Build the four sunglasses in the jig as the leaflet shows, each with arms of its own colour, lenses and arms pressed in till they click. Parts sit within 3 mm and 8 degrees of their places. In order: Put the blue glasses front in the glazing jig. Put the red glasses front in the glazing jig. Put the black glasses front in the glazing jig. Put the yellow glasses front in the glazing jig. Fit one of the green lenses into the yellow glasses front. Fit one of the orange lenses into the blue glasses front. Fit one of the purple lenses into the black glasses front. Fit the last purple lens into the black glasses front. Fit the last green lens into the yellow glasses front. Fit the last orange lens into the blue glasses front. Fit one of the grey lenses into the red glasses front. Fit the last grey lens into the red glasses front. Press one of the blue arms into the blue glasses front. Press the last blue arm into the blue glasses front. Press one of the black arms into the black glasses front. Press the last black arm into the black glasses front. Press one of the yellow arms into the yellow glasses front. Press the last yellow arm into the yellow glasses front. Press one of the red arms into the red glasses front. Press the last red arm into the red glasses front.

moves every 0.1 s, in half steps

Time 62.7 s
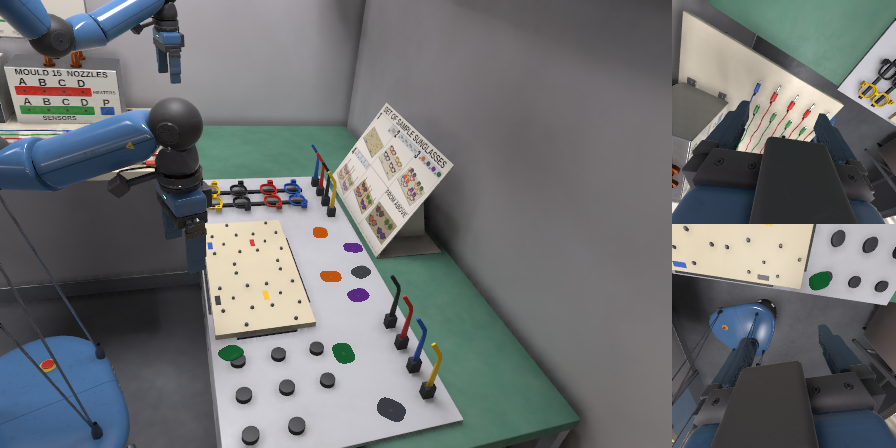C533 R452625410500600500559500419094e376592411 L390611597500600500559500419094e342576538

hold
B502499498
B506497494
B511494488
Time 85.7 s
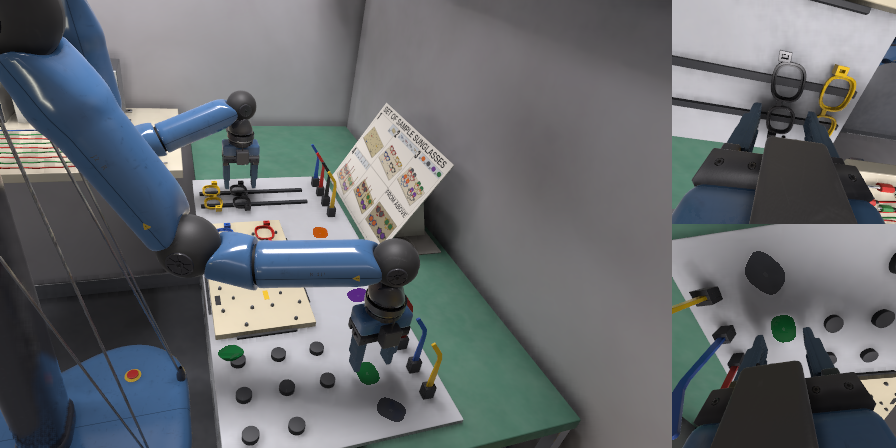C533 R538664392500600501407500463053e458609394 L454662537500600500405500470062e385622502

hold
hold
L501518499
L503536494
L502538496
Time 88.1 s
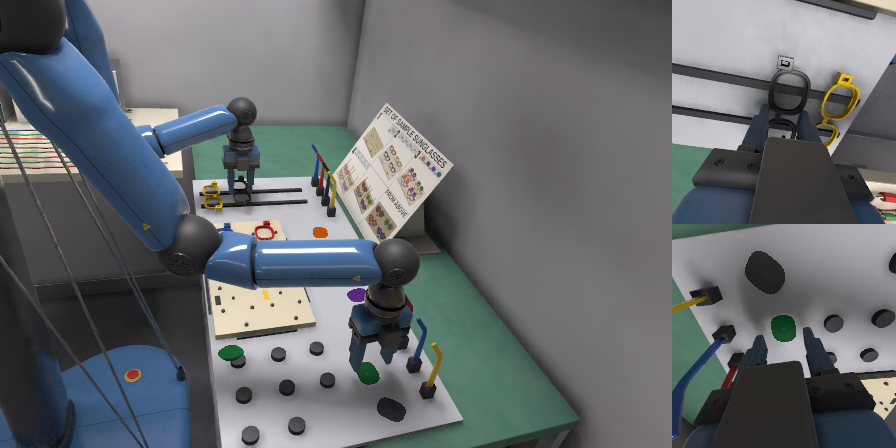C533 R538664392500600501407500463053e458609394 L455664534500600500405500470040e384623501

L510482434
L513490411
L515492399
L517494394
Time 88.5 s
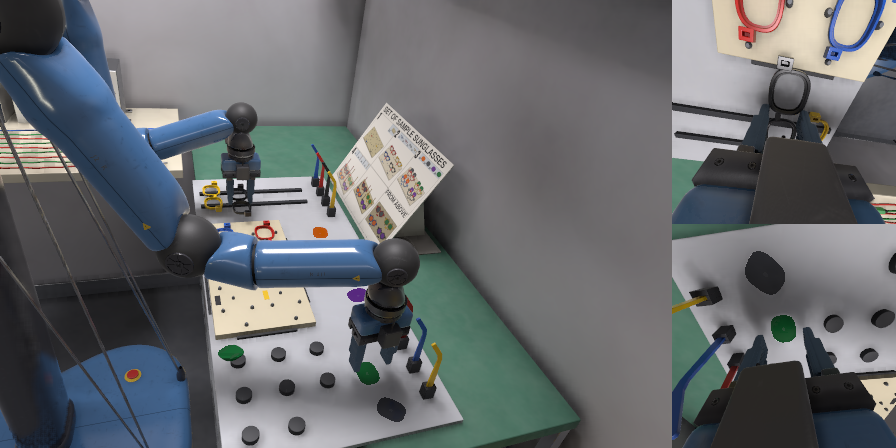C533 R538664392500600501407500463053e458609394 L457662514500600501405500470040e382623499

L515496393
L515496393
L517496394
L517494394
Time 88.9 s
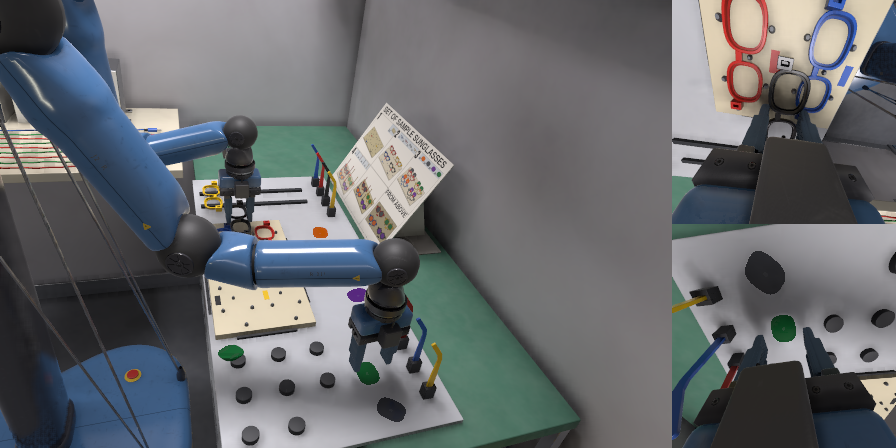C533 R538664392500600500407500463053e458609394 L461661491500600501405500470040e383623498

L517494392
L517496392
L518498393
L518502393
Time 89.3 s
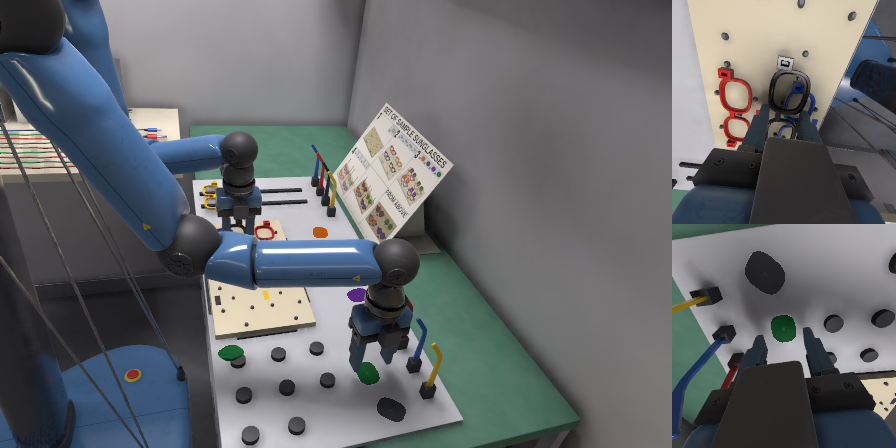C533 R538664392500600500407500463053e458609394 L464661470499600501405500470040e391622494

L518506393
L515508393
L517510394
L516510400
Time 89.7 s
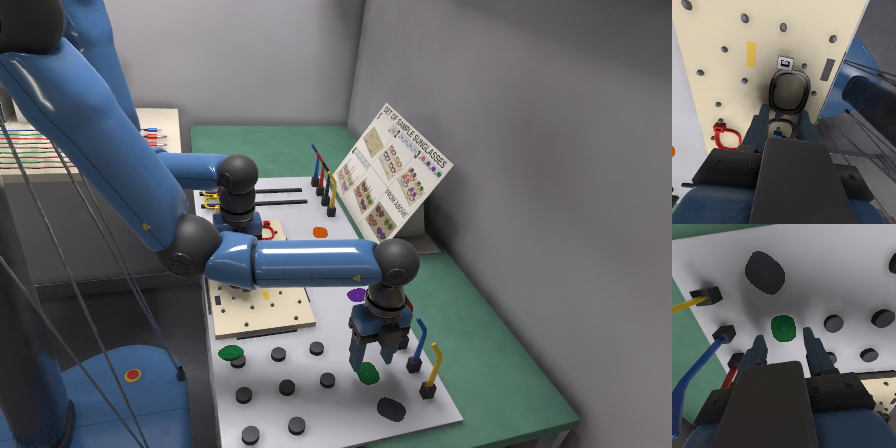C533 R538664392500600500407500463053e458609394 L468663444499600501405500470040e400619486

L513510411
L510506434
L509504456
L505502479
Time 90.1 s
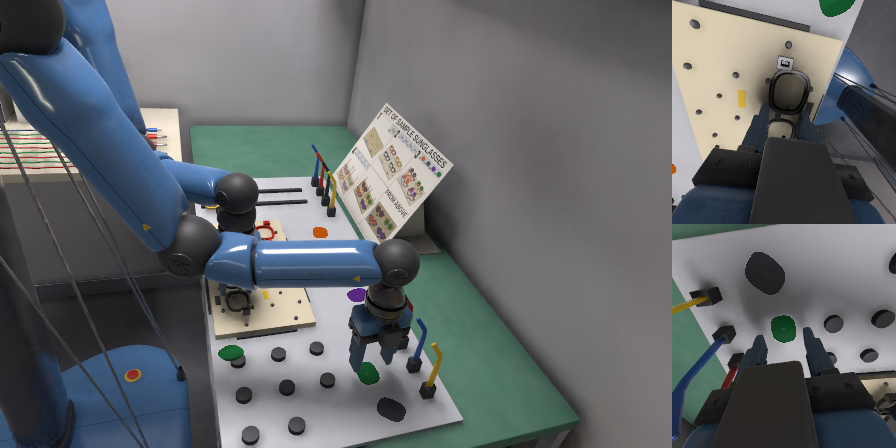C533 R538664392500600501407500463053e458609394 L470664432499600500405500470040e405616478

hold
hold
hold
hold
L500508497
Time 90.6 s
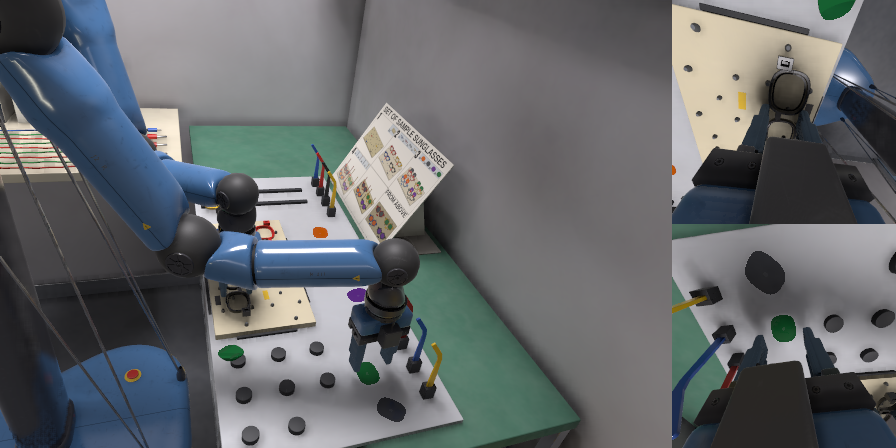C533 R538664392500600501407500463053e458609394 L470664431500600500405500470040e406616478

L499518496
L499520499
L500518500
L500510500
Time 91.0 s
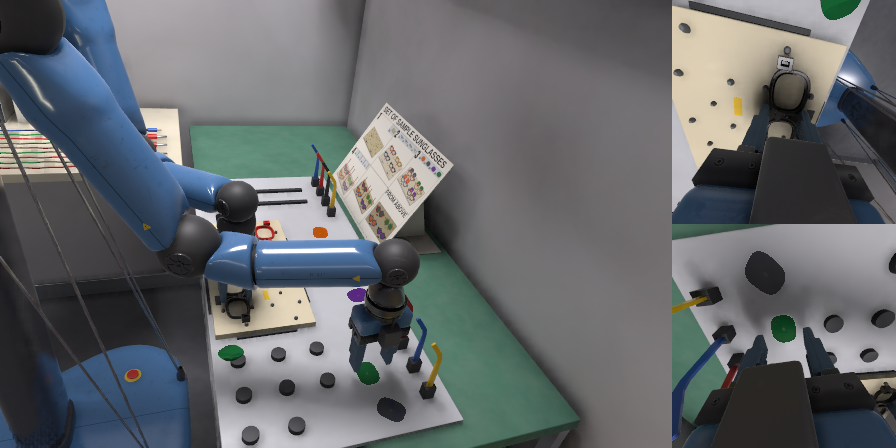C533 R538664392500600501407500463053e458609394 L470669431499600500405499470040e406616478

hold
hold
L500500500
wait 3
L500500500500500500517
hold
hold
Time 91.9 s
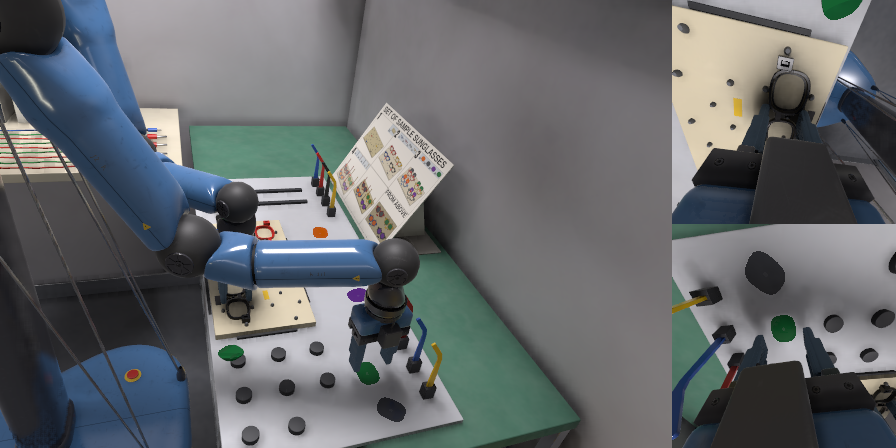C533 R538664392500600501407500463053e458609394 L470669431500600500405500470040e406616478

hold
hold
hold
L499492501
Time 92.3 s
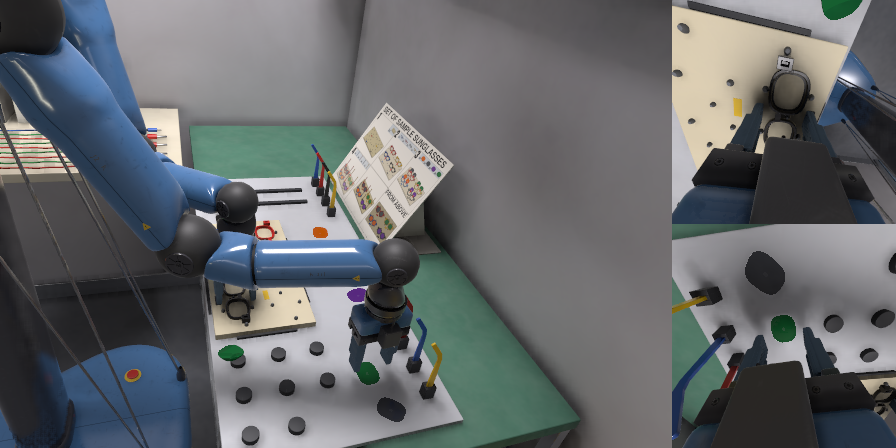C533 R538664392500600501407500463053e458609394 L470668431500600500405500470057e406616478

L498472504
L494462517
L484474542
L476488568500500500504
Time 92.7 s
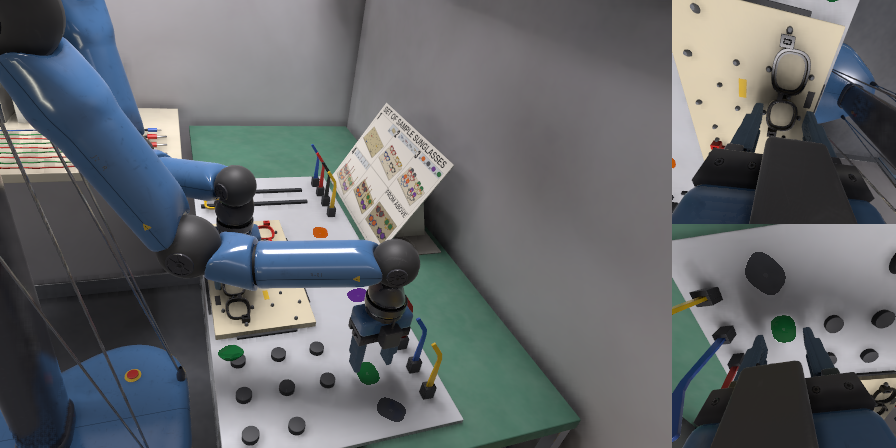C533 R538664392500600501407500463053e458609394 L468663435500600500405500470057e403617480

L468494589
L465498601
L464502602
L462502603
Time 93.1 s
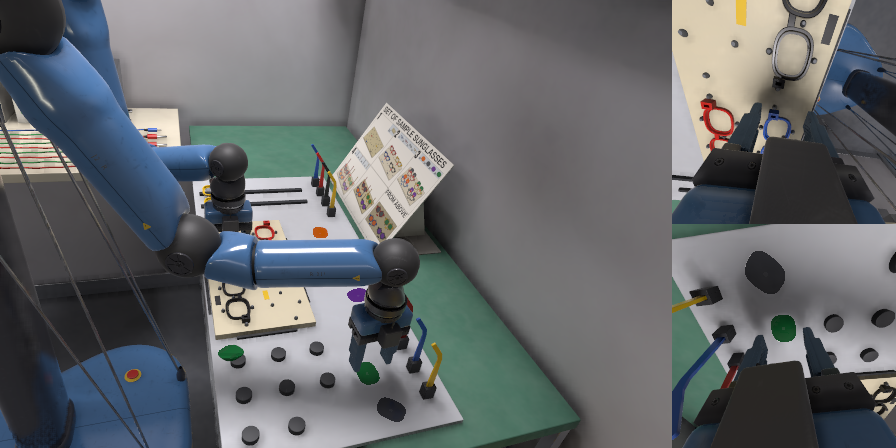C533 R538664392500600501407500463053e458609394 L460662459500600499405500470061e391621491

L464500602
L465500603
L465500603
L465500603
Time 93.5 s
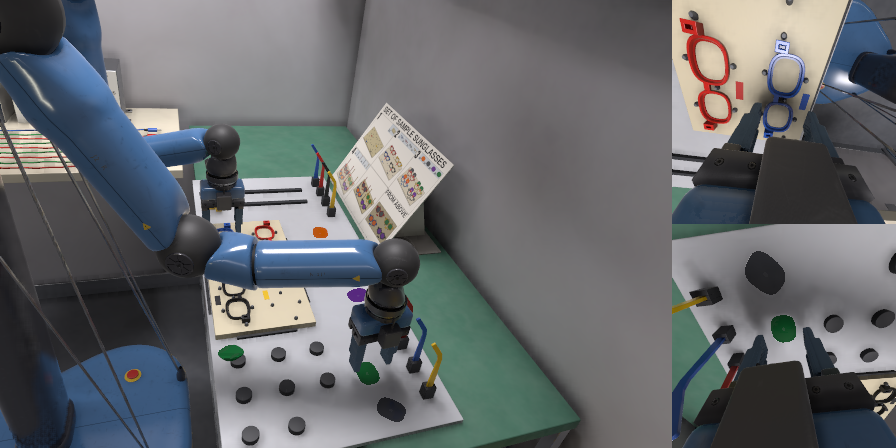C533 R538664392500600501407500463053e458609394 L452662482500600499405500470061e378623498

L464500605
L464500605
L464500602
L465500603
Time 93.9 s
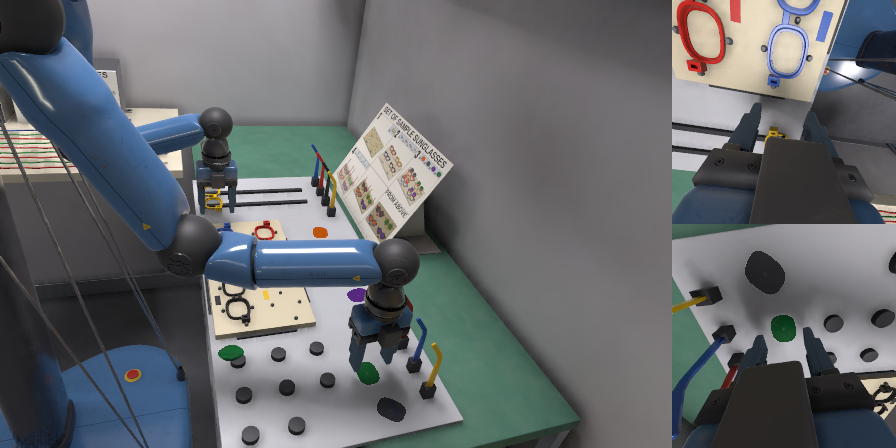C533 R538664392500600501407500463053e458609394 L444662504500600499405500470061e368622498

L465502603
L465502601
L468500595
L473500582
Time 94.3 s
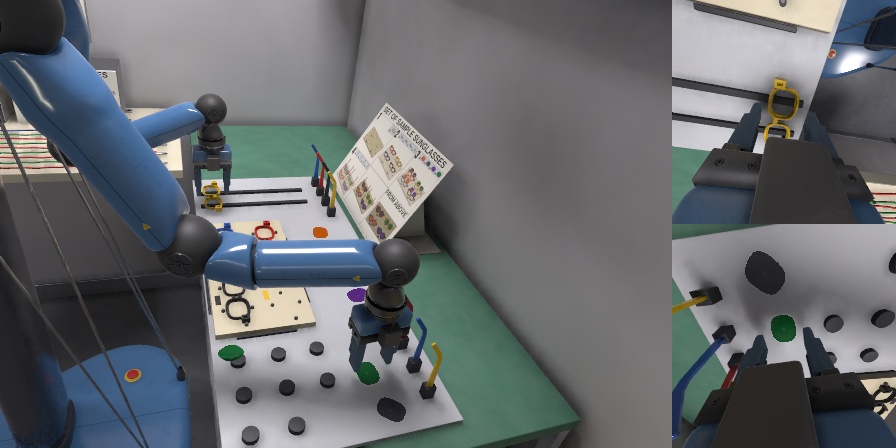C533 R538664392500600501407500463053e458609394 L437662525500600499405500470061e366622493

L479500560
L489500538
L497500517
hold
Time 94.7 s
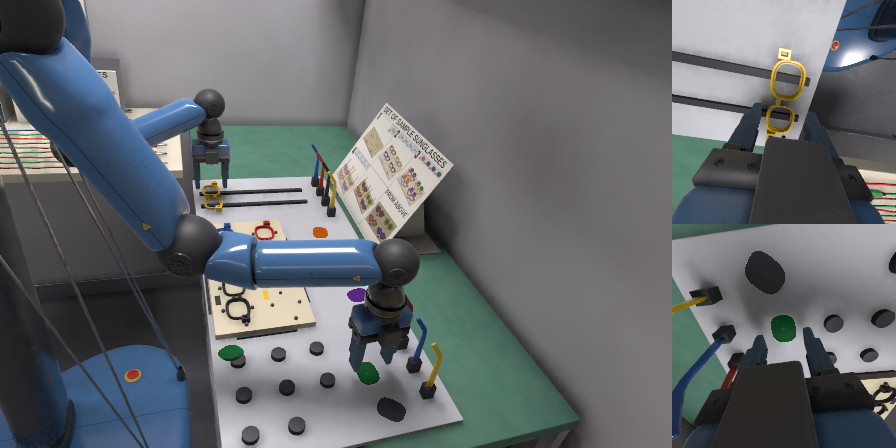C533 R538664392500600501407500463053e458609394 L435662532500600499405500470061e368622493

L500500500
hold
hold
L504518496
L506534492
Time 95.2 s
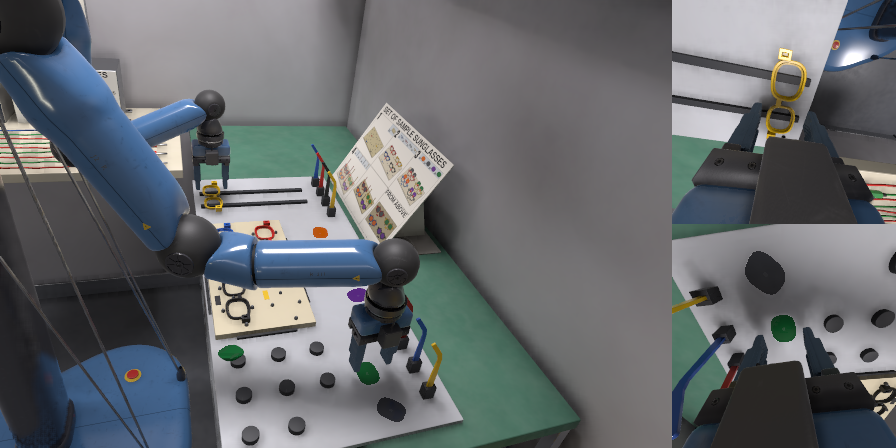C533 R538664392500600501407500463053e458609394 L435663532500600500405500470061e368622493

L503536494
L501530499
L500518500
hold
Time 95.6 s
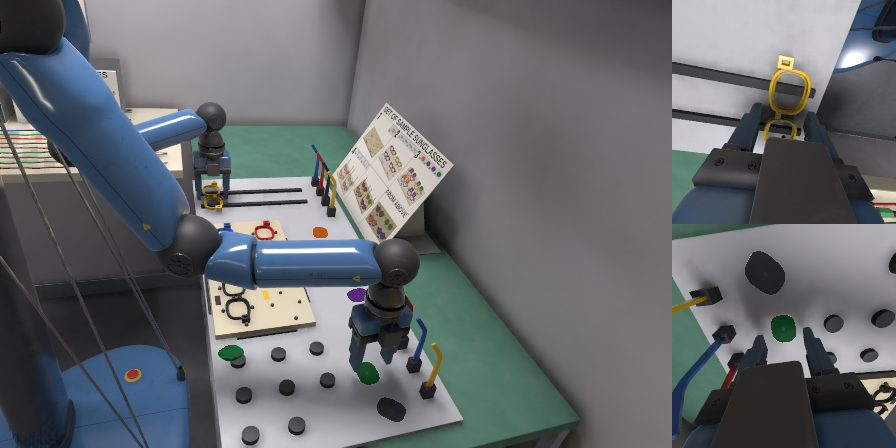C533 R538664392500600501407500463053e458609394 L436670531500600500405499470061e367622492

hold
L500498500501502499460
L500498500500502500460
L500500500500500500460
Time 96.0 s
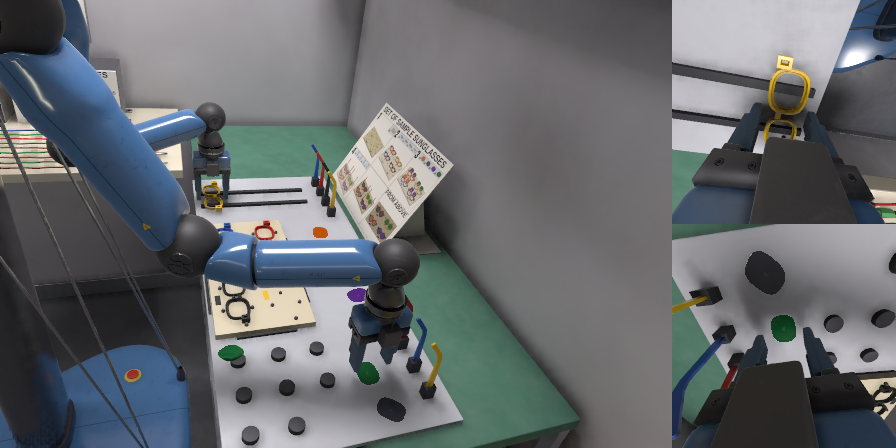C533 R538664392500600501407500463053e458609394 L435670531500600500404500471061e367622492

L500500500
L500500500500500500460
L500500500500500500490
L500500500500500500490
L500500500500500500490
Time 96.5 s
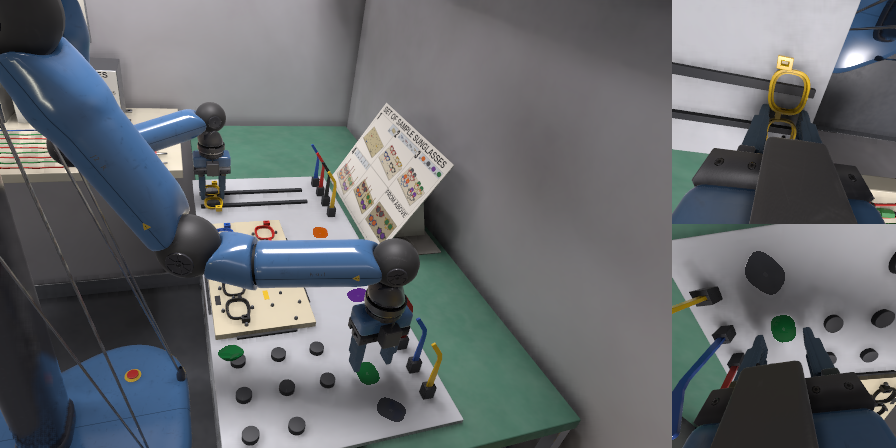C533 R538664392500600501407500463053e458609394 L436670531500600500404500470040e367622492

hold
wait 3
L500478497
L505458490
L520464468
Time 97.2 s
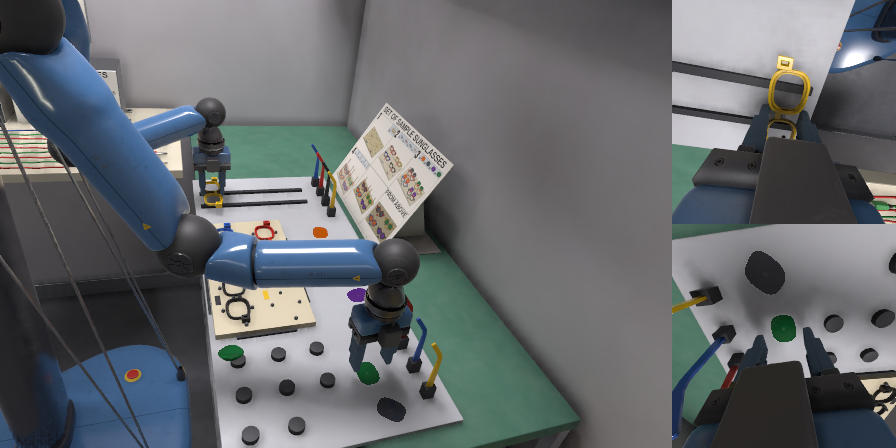C533 R538664392500600501407500463053e458609394 L436665530500600500404500470040e367622493

L536480442
L548490423
L556494413
L559496407
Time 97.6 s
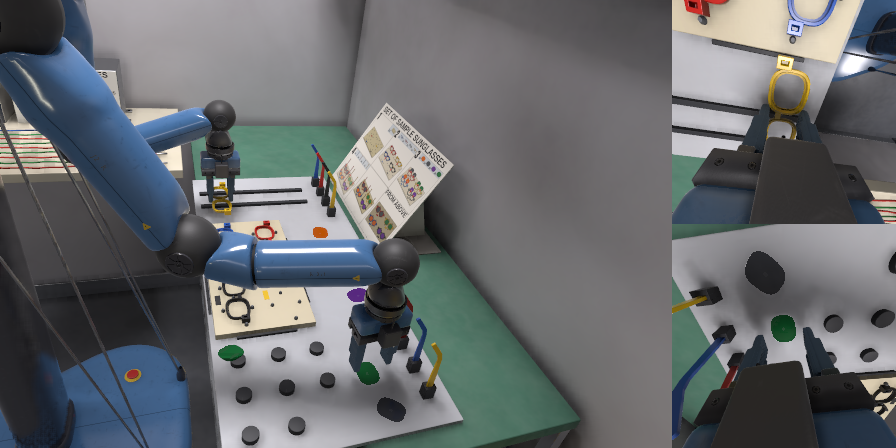C533 R538664392500600500407500463053e458609394 L444662517500600501404500470040e370623497

L560496406
L560494406
L559494405
L557494406
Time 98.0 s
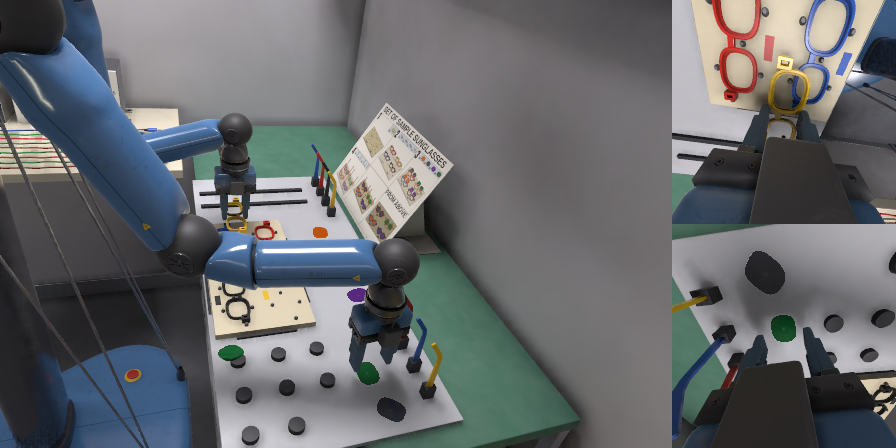C533 R538664392500600500407500463053e458609394 L457661496500600501404500470040e382623498

L559496407
L560496406
L560498406
L560502406
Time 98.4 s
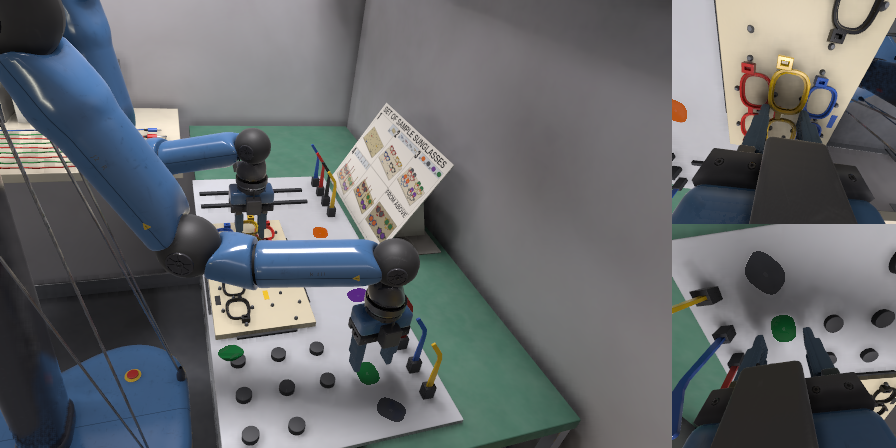C533 R538664392500600500407500463053e458609394 L472661473500600501404500470040e397621493

L560506406
L559508407499498499500
L559510407
L556510413
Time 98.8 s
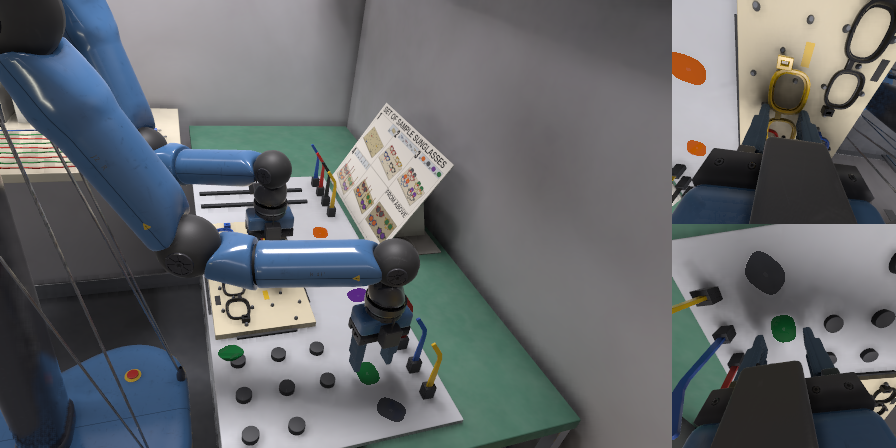C533 R538664392500600500407500463053e458609394 L483662455500600501405500470040e412615483

L551508423
L539506442
L524504461
L511502482
